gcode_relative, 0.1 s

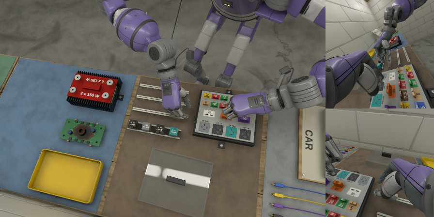R 544 106 73, -10 46 -88, 95 30 5, 10, tips 15 30 125, 15 65 126, 7 44 71, -10 40 65. L 484 227 101, 14 -32 -94, -61 72 -34, 0, tips 21 -44 81, 17 -48 125, 6 -43 74, -10 -40 66. Base. Camera 800 256 827, -27 -28 -92, -54 84 -9

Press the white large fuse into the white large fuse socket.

T1 G91 G1 X8.1 Y-16.1 Z-4.7 A0.0 B0.0 C0.0 S9.5
T2 G91 G1 X2.0 Y-5.0 Z-0.5
